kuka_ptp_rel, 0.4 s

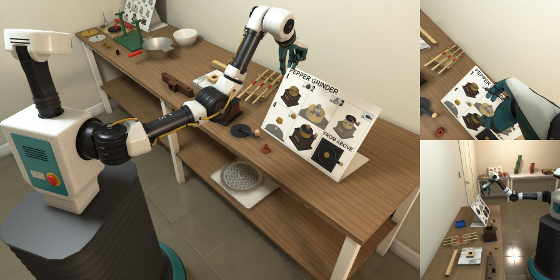R joints 91 39 59 14 -107 -8, 552 -587 361, 0 0 -100, 93 -36 0, 38, tips 15 20 124, 24 73 125, 6 73 125, -10 40 66, -22 39 60. Torso joints 233. Base. Camera -476 -715 909, 70 31 -65, 35 -94 -7

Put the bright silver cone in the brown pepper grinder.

SET_base({forward -28.9, left -37.7, turn_left 2.58})
